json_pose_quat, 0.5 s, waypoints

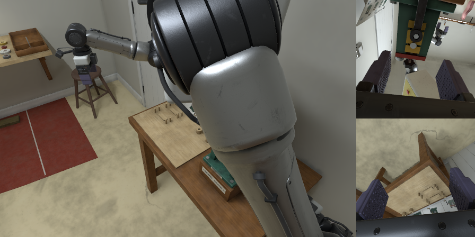R 391 -400 288, 0 0 -100, 0 -100 0, 94. L -257 149 147, 49 -87 0, 87 49 0, 70. Base. Camera 99 443 767, -8 -74 -67, -99 11 0
{"right": {"position": [0.391, -0.400, 0.288], "rotation": [0.000, -1.000, 0.000, 0.000], "gripper": 0.094}, "left": {"position": [-0.257, 0.149, 0.147], "rotation": [0.610, 0.357, 0.612, -0.355], "gripper": 0.070}, "base": [0.000, 0.000, 0.000]}

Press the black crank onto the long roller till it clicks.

{"done": true}
